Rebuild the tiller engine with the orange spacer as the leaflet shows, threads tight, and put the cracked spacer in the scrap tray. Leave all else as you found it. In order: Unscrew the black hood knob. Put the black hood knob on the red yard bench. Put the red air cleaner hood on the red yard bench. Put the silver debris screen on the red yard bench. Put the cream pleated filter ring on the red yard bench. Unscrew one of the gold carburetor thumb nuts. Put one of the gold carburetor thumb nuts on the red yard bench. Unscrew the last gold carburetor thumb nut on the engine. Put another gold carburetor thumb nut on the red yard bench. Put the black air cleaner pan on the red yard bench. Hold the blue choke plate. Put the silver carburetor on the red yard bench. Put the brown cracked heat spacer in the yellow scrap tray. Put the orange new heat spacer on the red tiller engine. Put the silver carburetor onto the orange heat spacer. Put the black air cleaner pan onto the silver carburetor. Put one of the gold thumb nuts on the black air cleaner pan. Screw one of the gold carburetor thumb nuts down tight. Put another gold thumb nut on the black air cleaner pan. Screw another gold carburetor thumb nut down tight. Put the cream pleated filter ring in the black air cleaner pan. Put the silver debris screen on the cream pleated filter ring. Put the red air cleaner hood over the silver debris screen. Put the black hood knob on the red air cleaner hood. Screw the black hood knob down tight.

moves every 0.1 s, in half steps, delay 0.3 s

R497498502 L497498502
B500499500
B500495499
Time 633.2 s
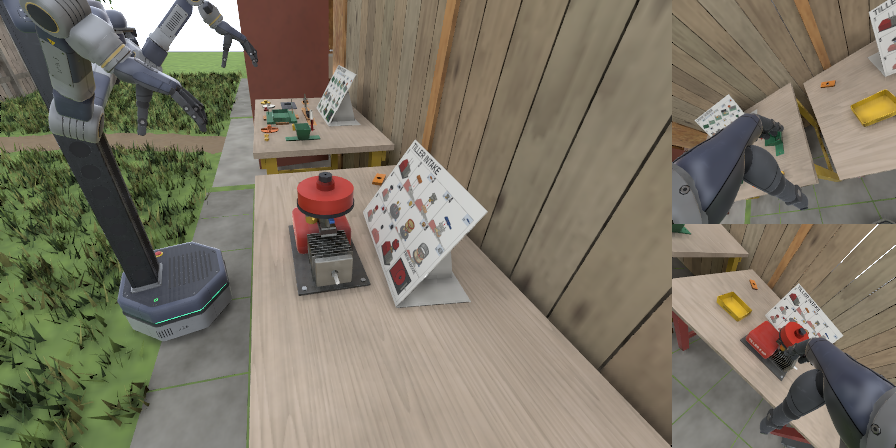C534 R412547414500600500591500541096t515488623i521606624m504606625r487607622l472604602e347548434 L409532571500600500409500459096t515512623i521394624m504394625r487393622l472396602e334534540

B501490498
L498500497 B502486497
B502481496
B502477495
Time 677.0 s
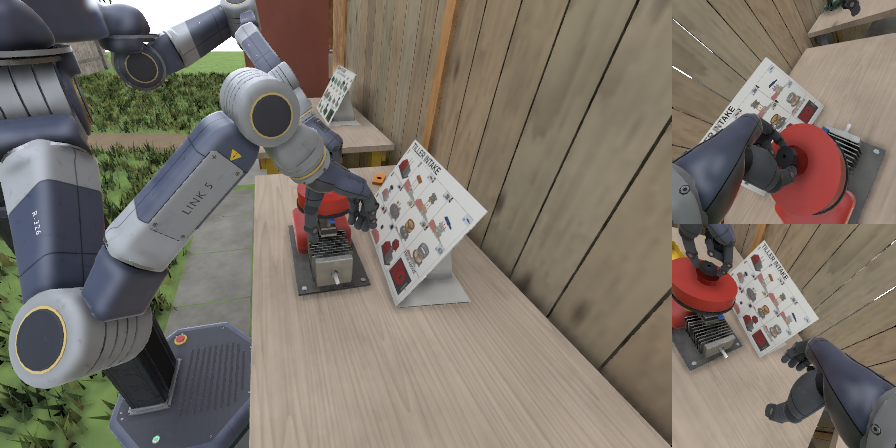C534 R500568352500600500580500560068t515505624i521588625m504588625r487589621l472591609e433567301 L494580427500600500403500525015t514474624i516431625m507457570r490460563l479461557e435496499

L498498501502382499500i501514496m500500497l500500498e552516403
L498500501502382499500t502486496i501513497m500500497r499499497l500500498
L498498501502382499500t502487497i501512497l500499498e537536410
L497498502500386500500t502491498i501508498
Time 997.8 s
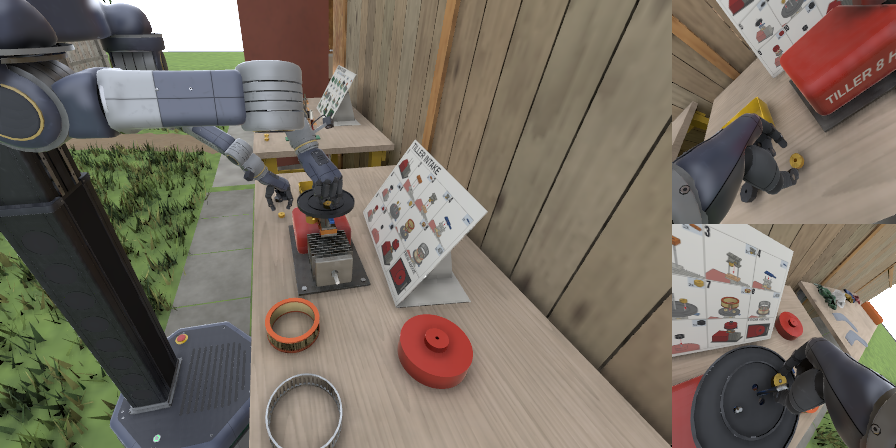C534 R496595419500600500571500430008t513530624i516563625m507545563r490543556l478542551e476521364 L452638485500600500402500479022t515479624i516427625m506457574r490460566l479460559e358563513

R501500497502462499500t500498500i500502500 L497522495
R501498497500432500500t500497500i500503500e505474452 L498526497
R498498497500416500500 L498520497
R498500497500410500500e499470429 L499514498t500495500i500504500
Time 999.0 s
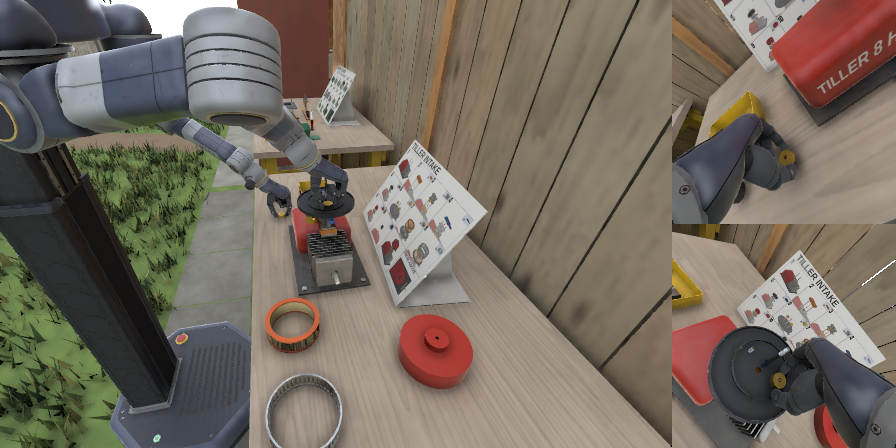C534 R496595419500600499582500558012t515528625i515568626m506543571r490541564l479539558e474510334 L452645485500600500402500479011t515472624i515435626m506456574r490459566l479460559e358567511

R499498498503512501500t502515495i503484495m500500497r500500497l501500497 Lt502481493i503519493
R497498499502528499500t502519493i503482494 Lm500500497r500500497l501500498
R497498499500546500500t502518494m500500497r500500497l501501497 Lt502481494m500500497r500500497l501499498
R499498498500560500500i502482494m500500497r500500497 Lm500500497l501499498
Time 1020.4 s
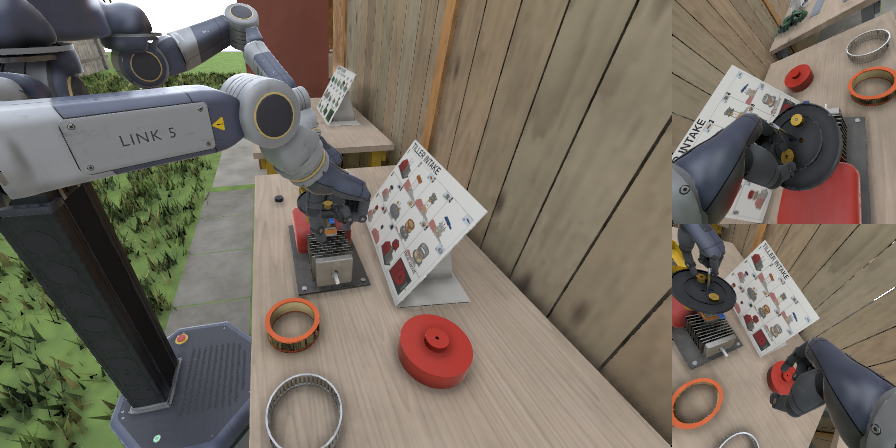C534 R500569352500600500580500560021t514521625i516572625m507543574r490541566l478539560e424517280 L492594436500600500424500564008t515469624i516436625m507455562r490458556l478458551e432502507

L496500500500468500500t501503500i501497500e503512501
L497500499500460500500t500503500i500497500e504534507
L498500501500444500500t500503500e506552510
L499498503500424500500t500503500m500501502r500501502l501500501
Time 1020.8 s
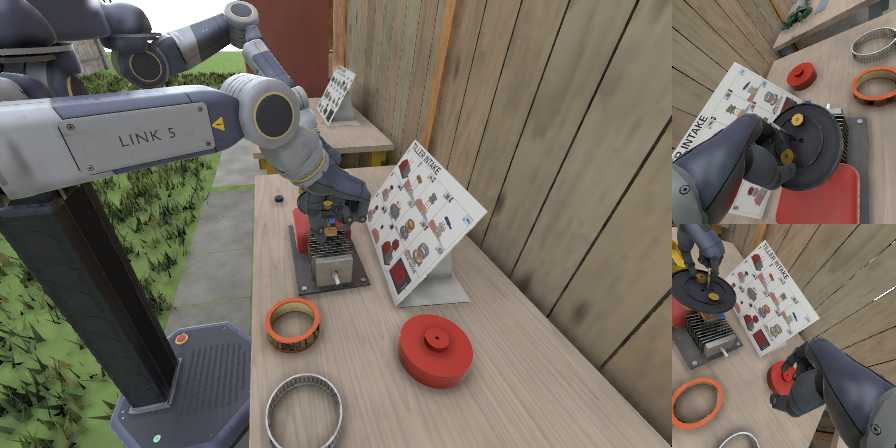C534 R500569352500600500580500560021t514521625i516572625m507543574r490541566l478539560e424517280 L492594436500600500419500559011t515470624i516434625m507455562r490458556l478459551e433501506

L500496500501410497500m500501506r500501504l501501503
L499498498501398497500e554536444
L499500498500388500500i499500500m499500506l501501506
L500500500500382500500m499500506r500499504e562534408
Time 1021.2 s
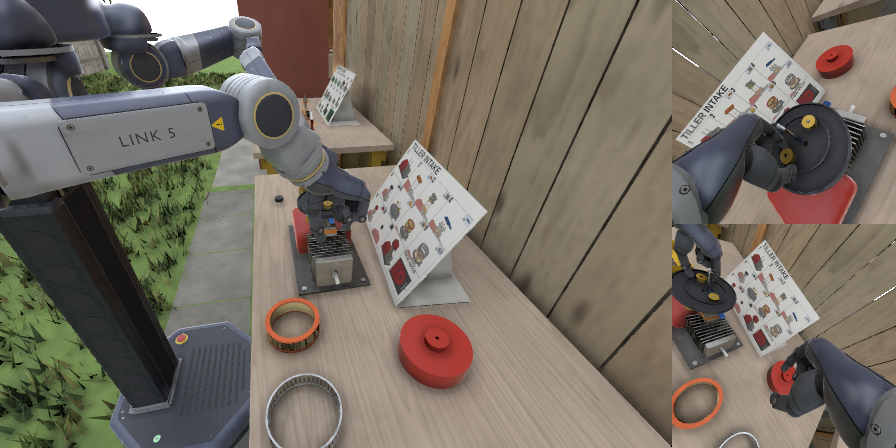C534 R500569352500600500580500560021t514521625i516572625m507543574r490541566l478539560e424517280 L492594436499600500402499520015t515474624i516431625m507455563r490459557l478459551e434511507

L497500499503384501500t500497501i500504500m500500506r500500506l500501505e557520399
L496498500503400501500i500505500
L494498499501428502500t500496500i500505500m500500501e524516442
L494502502501488502500i500503499
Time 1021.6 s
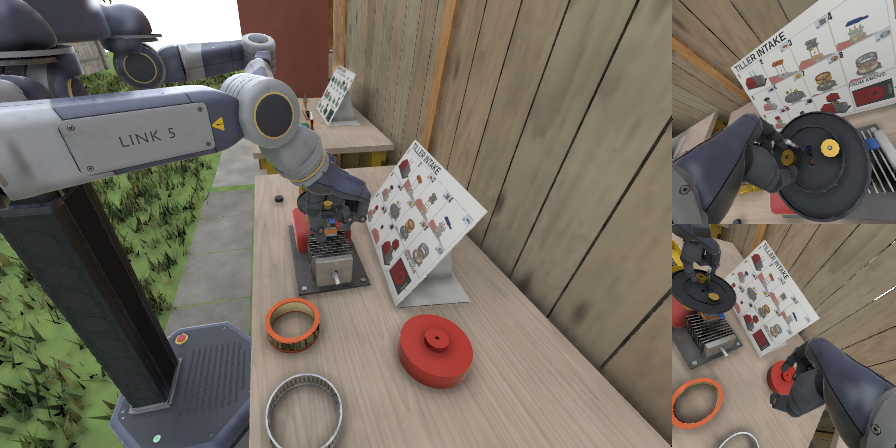C534 R500569352500600500580500560021t514521625i516572625m507543574r490541566l478539560e424517281 L493594436501600499419500442016t515475624i515431625m506457571r490459561l479460557e446519492

L497498502500548500500t500491498i501508498m500500498r500500499l500500498
L497498502498588501500t501486496i502514496m500500497r500500497l501500497e472470563
L497498502500608500500t501483495i503516495m500500497e458460579
L498498501500616500500i502516495m500500497r500500497l501499497
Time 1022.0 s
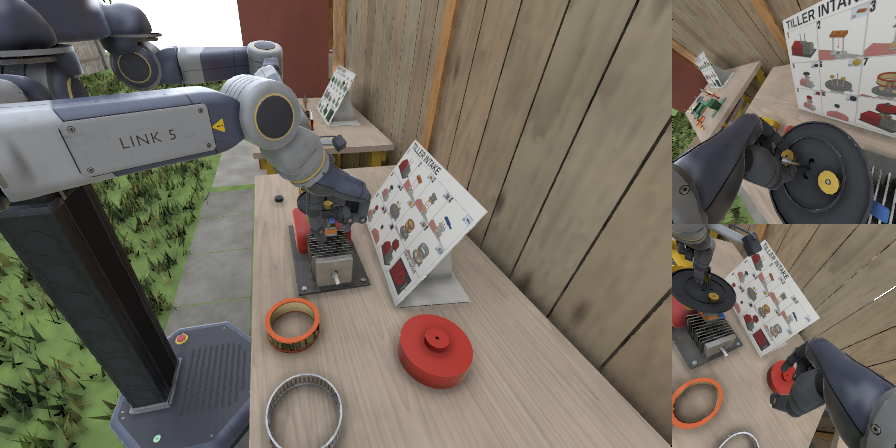C534 R500569352500600500580500560021t514521625i516572625m507543574r490541566l478539560e424517281 L492594436500600500454500411011t515471624i515435626m506457574r490459566l478461560e452522481

L497498499500616500500m500500497r500500497e438468585
L496498500500606500500m500500497r500500497l501500498
L496500500500594500500m500500497r500500497l500500498e456464543
L496500500498582501500t500490497i502510497m500500499r500500499
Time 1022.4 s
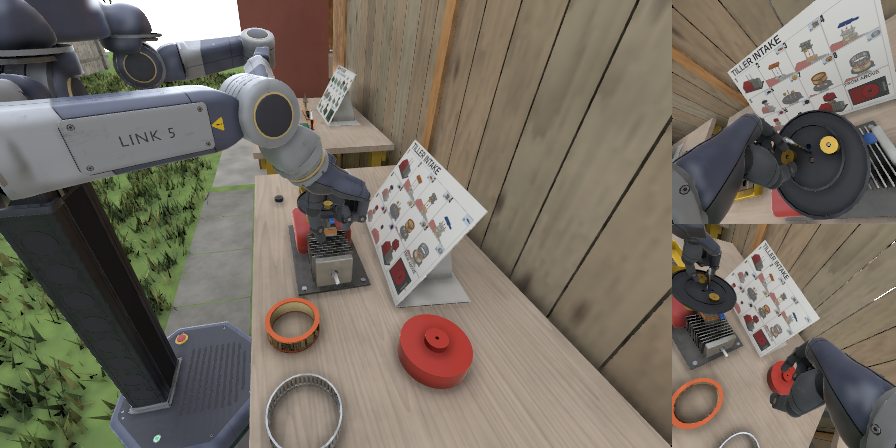C534 R500569352500600500580500560021t514521625i516572625m507543574r490541566l478539560e424517281 L492594436500600500406500467008t516469624i516437625m506456571r490459563l479461557e443515497

L496498500497564499500t500498499i500503499m500500501r500500501l500500501e485454503
L496498500497548499500t500502500i500499500m500500502
L498498501500540500500t500503500i500499500
L498498501500516500500t500504500i500498499e498502501
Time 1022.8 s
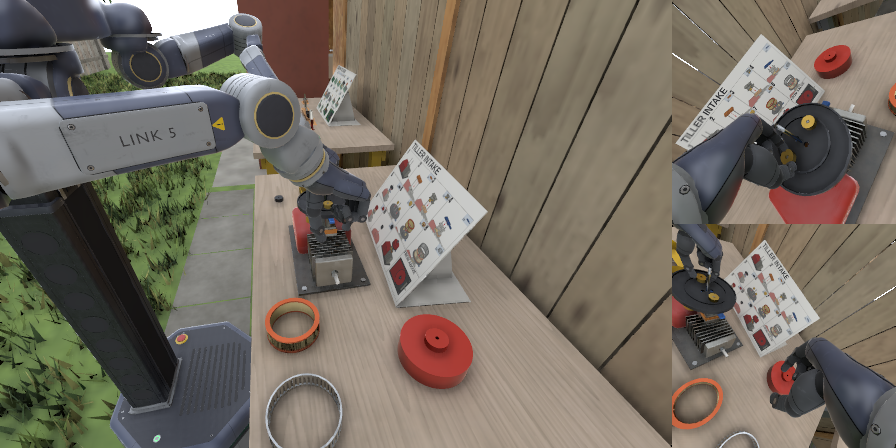C534 R500569352500600500580500560021t514521625i516572625m507543574r490541566l478539560e424517280 L492594436499600501407499537008t516469624i515436625m507456567r490460560l479460554e434507507

L497500499497482499500t500504500e500518504
L496500500497462499500i500498500e501530509
L498498501500450500500r500500501
L499498503502434499500t499501500m500500502r500500502l500500502
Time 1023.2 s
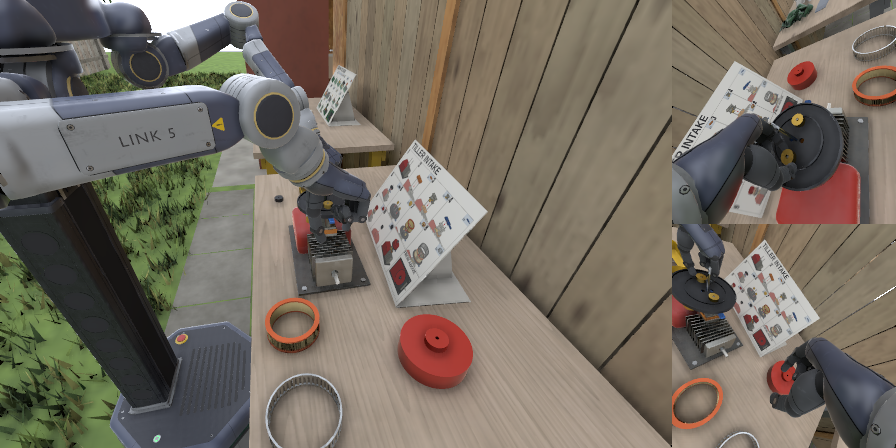C534 R500569352500600500580500560021t514521625i516572625m507543574r490541566l478539560e424517280 L492594436500600501420499561012t516472624i515433625m507456569r490460561l479461555e433502506

L500498500502422499500l500500503e531540478
L500498500499408498500t499501500m500500502r500500502e546534454
L500500500500394500500m500500502r500500502l500500502e561532428
L500498500502384499500m500500502r500500502
